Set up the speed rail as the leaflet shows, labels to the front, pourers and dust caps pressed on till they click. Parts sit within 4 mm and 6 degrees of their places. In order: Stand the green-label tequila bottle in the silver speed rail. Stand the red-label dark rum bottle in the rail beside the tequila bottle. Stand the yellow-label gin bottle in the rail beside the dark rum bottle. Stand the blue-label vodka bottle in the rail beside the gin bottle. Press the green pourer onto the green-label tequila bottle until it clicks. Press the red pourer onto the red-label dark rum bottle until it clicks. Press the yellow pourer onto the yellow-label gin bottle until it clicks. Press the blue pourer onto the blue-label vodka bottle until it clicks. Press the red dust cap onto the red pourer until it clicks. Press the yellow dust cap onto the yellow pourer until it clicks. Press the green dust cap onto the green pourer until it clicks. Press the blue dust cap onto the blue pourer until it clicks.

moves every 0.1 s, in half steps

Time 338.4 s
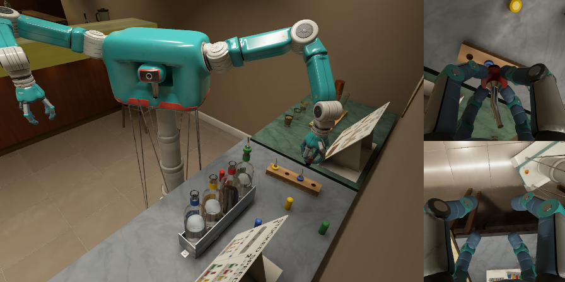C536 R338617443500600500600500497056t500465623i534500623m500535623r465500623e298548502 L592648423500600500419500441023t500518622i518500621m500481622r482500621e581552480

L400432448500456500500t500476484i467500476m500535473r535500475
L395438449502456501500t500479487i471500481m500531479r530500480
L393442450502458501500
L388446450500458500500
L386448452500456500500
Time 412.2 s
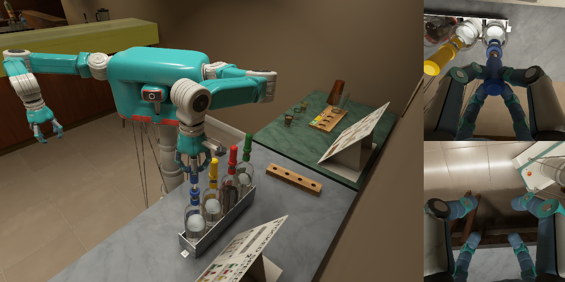C536 R338639443500600500600500497056t500465623i534500623m500535623r465500623e295585502 L485613369500600500512500401018t500515623i516500623m500484623r484500623e534574420

L501548503
L501538503
L501524503
L501516503
L499516502
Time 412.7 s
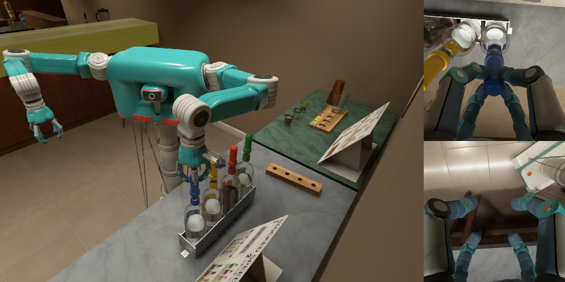C536 R337639443500600500600500497056t500465623i534500623m500535623r465500623e295585502 L485621369499600500512500401018t500515623i516500623m500484623r485500623e536578420

L501524503
L501532503
L502536501
L502536501i469500479m500531479r531500479
L503532499t500478486i469500478r531500478
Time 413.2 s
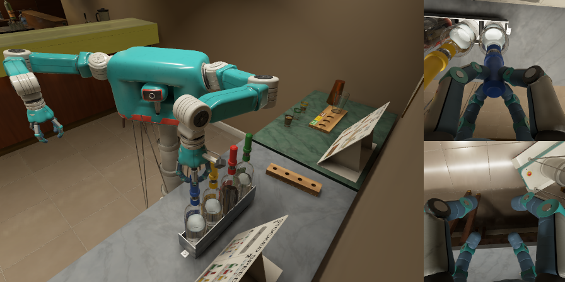C536 R337639444500600500600500497056t500465623i534500623m500535623r465500623e295585502 L485622369499600498512498401017t500515622i516500622m500484622r485500622e536579420

L503512499
L503494499i468500478m500532478
L502492501
hold
hold
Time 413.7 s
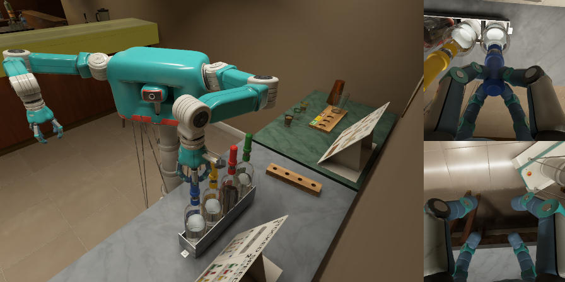C536 R338639443500600500600500497056t500465623i534500623m500535623r465500623e295586502 L485621369500600500512500401018t500515622i516500623m500484623r485500623e536578420

hold
L500492500t500483491i475500485m500525485r525500485
L500488500t500494497i491500496m500509496r509500496
L499476502t500501500i501500500m500499500r499500500
L499462504t500502500i502500500m500498500r498500500
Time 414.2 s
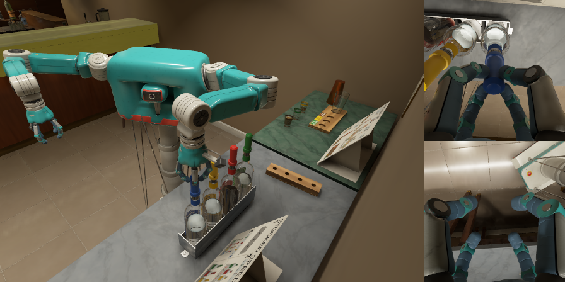C536 R338639443500600500600500497056t500465623i534500623m500535623r465500623e295585502 L485619369500600500512500401022t500517623i518500624m500482624r483500624e535578420

L499450504497502501500t500503499i503500499m500497499r497500499
L500452506500502500500t500504499i503500499m500497499r497500499
L501460515500502500500t500512500i512500500m500489500r488500500
L502464530500504500500t500517500i518500500m500483500r482500500
L502458558t500515500
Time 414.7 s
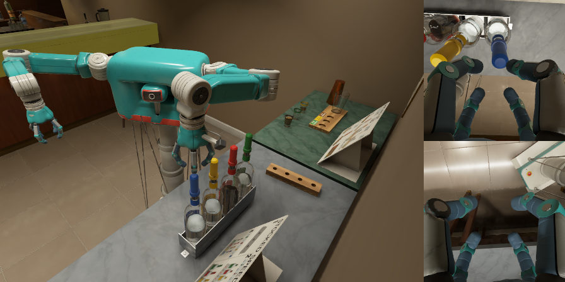C536 R338639443500600500600500497056t500465623i534500623m500535623r465500623e295585502 L485608373499600499509499400047t500531623i530500623m500471623r471500623e536573421

L502454586501502498500t500509500i510500500m500490500
L503462608503502499500r495500500
L503476620502502501500
L502496627502502501500
L502510627502504501500e548488539
